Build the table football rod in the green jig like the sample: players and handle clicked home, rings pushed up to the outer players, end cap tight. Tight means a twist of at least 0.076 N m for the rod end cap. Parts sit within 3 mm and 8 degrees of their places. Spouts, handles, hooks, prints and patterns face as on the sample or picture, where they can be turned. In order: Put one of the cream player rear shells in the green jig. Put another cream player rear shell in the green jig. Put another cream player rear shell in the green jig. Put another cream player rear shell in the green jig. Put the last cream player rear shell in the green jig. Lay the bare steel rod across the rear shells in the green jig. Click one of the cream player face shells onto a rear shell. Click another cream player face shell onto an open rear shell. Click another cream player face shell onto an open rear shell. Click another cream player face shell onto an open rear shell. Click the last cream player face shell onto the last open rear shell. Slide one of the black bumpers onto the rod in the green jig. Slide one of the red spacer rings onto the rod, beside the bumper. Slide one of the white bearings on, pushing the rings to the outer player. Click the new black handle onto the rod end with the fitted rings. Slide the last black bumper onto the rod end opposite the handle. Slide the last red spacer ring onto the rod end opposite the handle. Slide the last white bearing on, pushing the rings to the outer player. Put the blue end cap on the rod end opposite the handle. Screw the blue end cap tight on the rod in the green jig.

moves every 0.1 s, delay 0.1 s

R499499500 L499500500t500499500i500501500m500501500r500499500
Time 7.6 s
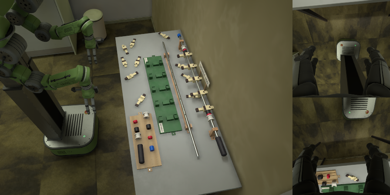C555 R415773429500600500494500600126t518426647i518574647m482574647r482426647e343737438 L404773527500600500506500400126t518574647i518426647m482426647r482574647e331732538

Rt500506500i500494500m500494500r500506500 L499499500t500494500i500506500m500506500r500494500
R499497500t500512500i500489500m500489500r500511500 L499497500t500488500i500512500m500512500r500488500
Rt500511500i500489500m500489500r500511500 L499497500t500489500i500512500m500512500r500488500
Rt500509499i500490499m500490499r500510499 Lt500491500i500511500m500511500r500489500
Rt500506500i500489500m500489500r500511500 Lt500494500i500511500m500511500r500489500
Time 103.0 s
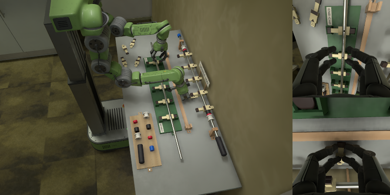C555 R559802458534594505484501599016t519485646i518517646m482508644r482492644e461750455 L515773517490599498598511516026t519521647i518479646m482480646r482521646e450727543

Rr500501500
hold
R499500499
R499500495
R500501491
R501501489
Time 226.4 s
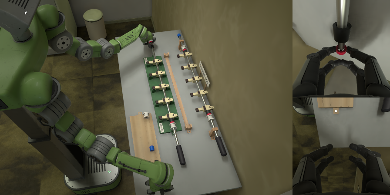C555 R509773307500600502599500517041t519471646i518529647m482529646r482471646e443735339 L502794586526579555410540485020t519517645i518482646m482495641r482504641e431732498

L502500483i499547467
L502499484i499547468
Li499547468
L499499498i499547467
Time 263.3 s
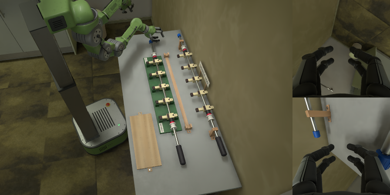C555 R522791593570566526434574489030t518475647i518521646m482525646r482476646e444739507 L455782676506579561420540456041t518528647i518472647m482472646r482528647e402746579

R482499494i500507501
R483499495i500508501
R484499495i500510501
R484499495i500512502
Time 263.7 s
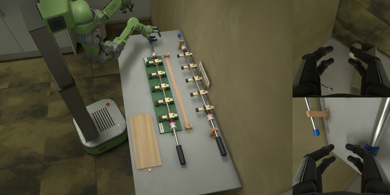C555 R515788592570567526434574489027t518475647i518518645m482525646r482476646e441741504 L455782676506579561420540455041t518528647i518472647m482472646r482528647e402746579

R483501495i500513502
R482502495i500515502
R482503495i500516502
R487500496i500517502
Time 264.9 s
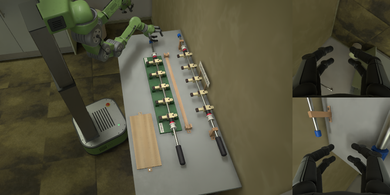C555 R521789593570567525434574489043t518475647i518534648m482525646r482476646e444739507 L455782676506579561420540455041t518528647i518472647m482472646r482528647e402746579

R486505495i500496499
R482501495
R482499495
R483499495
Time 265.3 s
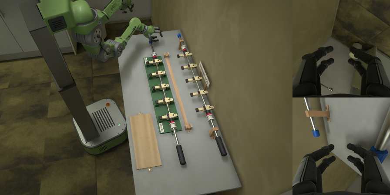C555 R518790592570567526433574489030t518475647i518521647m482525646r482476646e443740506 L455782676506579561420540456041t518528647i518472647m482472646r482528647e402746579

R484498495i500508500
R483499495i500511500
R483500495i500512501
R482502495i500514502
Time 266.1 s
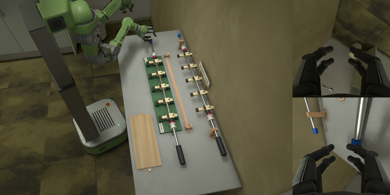C555 R506787590570566526434574489032t518475647i518523645m482525646r482476646e437743501 L454782676506579561420541455041t518528647i518472647m482472646r482528647e402746580

R519495502i500511502
R531503504i500505501
R538512505i500501501
R530519503i500499500
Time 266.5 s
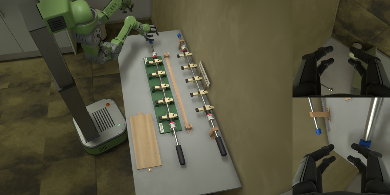C555 R514785591570566526434574489043t518475647i518534647m482525646r482476646e440741504 L455782676506579561420540455041t518528647i518472647m482472646r482528647e402746579

R512517501i500497500
R495511498i500496500
R486505495i500497500
R482501494i500501500
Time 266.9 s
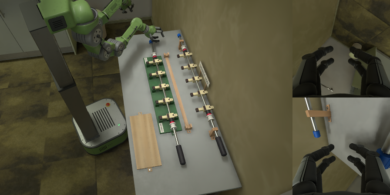C555 R522790593570567526434574489036t518475647i518527648m482525646r482476646e445739507 L455782676506579561420540456041t518528647i518472647m482472646r482528647e402746579

R482499495i500504500
R483499495i500506500
R483498495i500508500
R483499495i500511500
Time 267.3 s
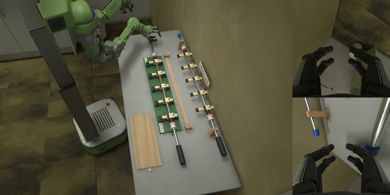C555 R516789592570567526434574489028t518475647i518519646m482525646r482476646e441741504 L455782676506579561420540455041t518528647i518472647m482472646r482528647e402746579

R483500495i500512501
R482502495i500515502
R482503495i500517502
R487500496i500517502
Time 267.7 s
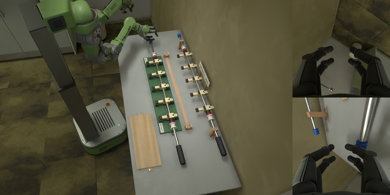C555 R509787590570566526434574489027t518475647i518518645m482525646r482476646e438743502 L455782676506579561420540455041t518528647i518472647m482472646r482528647e402746579

R494493498i500515502
R506491500i500514503
R519495502
R530503503i500505502
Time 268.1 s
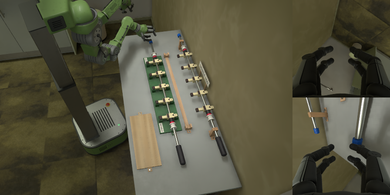C555 R507785590570566526434574489040t518475647i518531647m482525646r482476646e437743501 L455782676506579561420540455041t518528647i518472647m482472646r482528647e402746580

R538512504i500501501
R531519503i500499500
R512517501i500497500
R495510498i500494499
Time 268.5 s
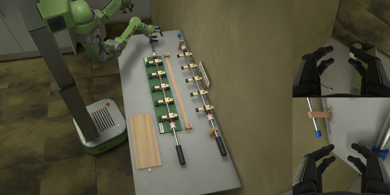C555 R521789592570567525434574489043t518475647i518534648m482525646r482476646e444740507 L455782676506579561420540455041t518528647i518472647m482472646r482528647e402746579

R485504496i500495499
R482500495
R482499495
R483498495i500506500
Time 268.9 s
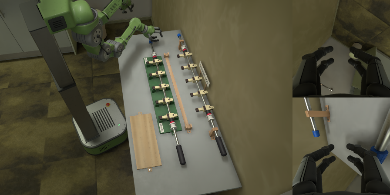C555 R519790592570567526433574489030t518475647i518520647m482525646r482476646e443740505 L455782676506579561420540456041t518528647i518472647m482472646r482528647e402746579

R483498496i500508500
R484499496i500510501
R483500496i500513501
R482501496i500515502
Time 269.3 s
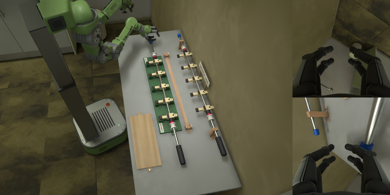C555 R513788591570567526434574489026t518475647i518517645m482525646r482476646e440742503 L455782676506579561420540455041t518528647i518472647m482472646r482528647e402746580

R481503495i500516502
R486499496i500517503
R494493498i500515503
R499491499i500514503
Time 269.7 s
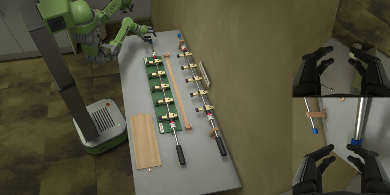C555 R506787590570566526434574489032t518475647i518522645m482525646r482476646e437743501 L454782676506579561420540455041t518528647i518472647m482472646r482528647e402746580

R500494499
Ri500506501
Ri500503500
Ri500501500
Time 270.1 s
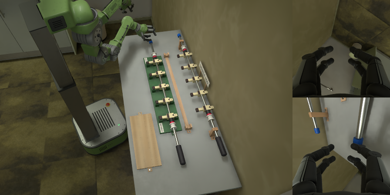C555 R507785590570566526434574489042t518475647i518532648m482525646r482476646e437743501 L455782676506579561420540455041t518528647i518472647m482472646r482528647e402746579

Ri500499500
R509500500i500497500
R522500502i500496500
R534506504i500495500
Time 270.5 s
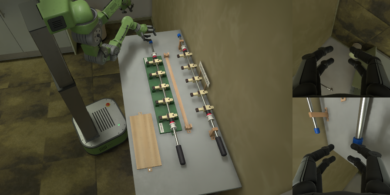C555 R507785590570566526434574489041t518475647i518531647m482525646r482476646e437743501 L455782676506579561420540455041t518528647i518472647m482472646r482528647e402746579

R539513505i500495499
R527516503i500496499
R507515500
R493508497
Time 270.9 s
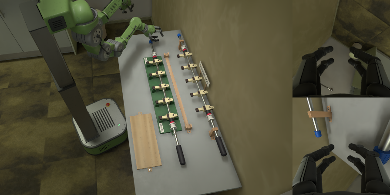C555 R521789592570567525434574489035t518475647i518526647m482525646r482476646e444740507 L455782676506579561420540455041t518528647i518472647m482472646r482528647e402746579

R485502496
R482499495
R482499495i500507501
R484499496i500509501
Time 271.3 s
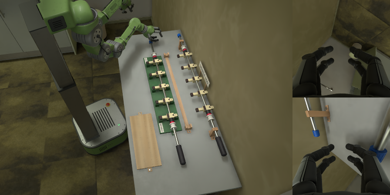C555 R518789592570567526434574489028t518475647i518519646m482525646r482476646e443741505 L455782676506579561420540456041t518528647i518472647m482472646r482528647e402746579

R485498496i500511501
R484499495i500513501
R482500494i500515502
R481501495i500517502
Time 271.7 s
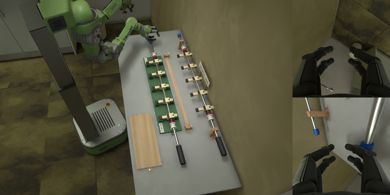C555 R513788591570566526434574489026t518475647i518517645m482525646r482476646e440742503 L455782676506579561420540455041t518528647i518472647m482472646r482528647e402746579

R481503495i500519503
R487499496i500520503
R494492497i500518503
R492493496
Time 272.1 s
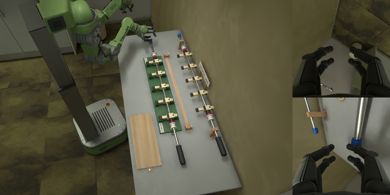C555 R506787590570566526434574489032t518475647i518523646m482525646r482476646e437743501 L454782676506579561420541455041t518528647i518472647m482472646r482528647e402746579

R483500493
R480510492i500506500
R483518494i500502500
R494519497499500507500i500491499
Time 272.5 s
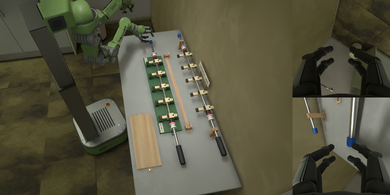C555 R501787588570566526434574489046t518475647i518537648m482525646r482476646e434745498 L455782676506579561420540455041t518528647i518472647m482472646r482528647e402746579

R505516500497500517500i500489499
R511510501496500524500i500490499
R510506501496500526500
R507500500497500526500
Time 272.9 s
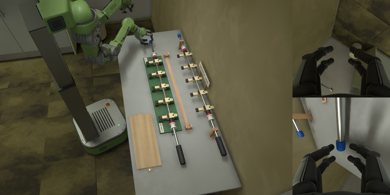C555 R501795588555580523420559487037t518475647i518528647m482525646r482476646e439742502 L455782676506579561420540455041t518528647i518472647m482472646r482528647e402746580

R505497499496500526500
R503497499496500526500
R503497500496500525500
R503497499497500520500
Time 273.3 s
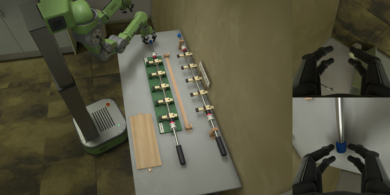C555 R503795588522596518404524485034t518475647i518525647m482525646r482476646e451733510 L455782676506579561420540455041t518528647i518472647m482472646r482528647e402746579

R502497499498500512500
R500499498499500505500e509488506
hold
hold
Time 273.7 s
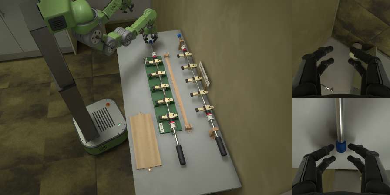C555 R503795589502599514401504484034t518475647i518525647m482525646r482476646e459725515 L455782676506579561420540455041t518528647i518472647m482472646r482528647e402746579

hold
hold
hold
R500500499500499501500t501504500i500496500m500497500r500503500
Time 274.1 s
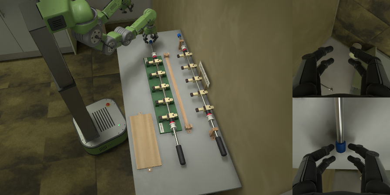C555 R503795588502599514401504484034t518475647i518525647m482525646r482476646e459724515 L455782676506579561420540455041t518528647i518472647m482472646r482528647e402745579

Rt501509500i500491500m500491500r500509500
Rt500512500i500488500m500488500r500511500
R499500498t500502499i500497499m500497499r500503499
Rt500507497i500489496m500491497r500509497
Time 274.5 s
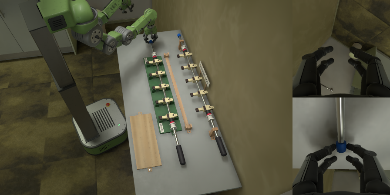C555 R503795589501599514401503483022t519482647i518519647m482518647r482482646e460724516 L455782676506579561420540455041t518528647i518472647m482472646r482528647e402745579

R499501498t500513493i500479490m500484492r500516492
Rt500518492i500475488m500479490r500521490
Ri500476489
Rt500519492i500475489m500488494
